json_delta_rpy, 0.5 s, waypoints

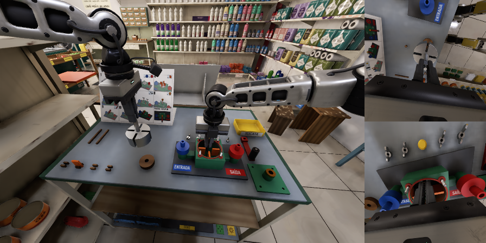R 452 -126 77, 0 0 -100, -13 -99 0, 5. L 432 128 237, 1 0 -100, -99 14 -1, 10. Base. Head -3 38. Camera 127 -4 451, 79 -4 -62, -5 -100 0

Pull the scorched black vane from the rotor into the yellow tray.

{"right": {"position": {"x": 1.7, "y": -4.6, "z": 70.1}, "rotation": {"roll": 0.0, "pitch": -0.1, "yaw": 0.0}, "grip": 0.00}, "left": {"position": {"x": -0.3, "y": -0.1, "z": 1.8}, "grip": 0.00}, "base": {"forward": -0.2, "left": 0.0, "turn_left": 0.0}, "head": {"pan": -0.1, "tilt": -0.1}}
